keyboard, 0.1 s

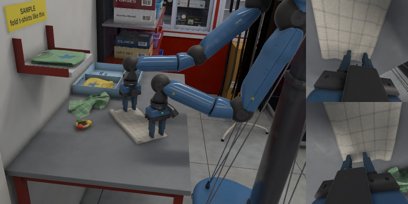R -74 608 1185, 0 100 0, -86 0 -52, 36. L 55 608 968, 0 100 0, 86 0 51, 36. Base. Camera 1443, 3 43 90, 100 -7 0

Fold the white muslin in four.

R> d1 r4 w1 z3 L> d1 r3 w1 z3
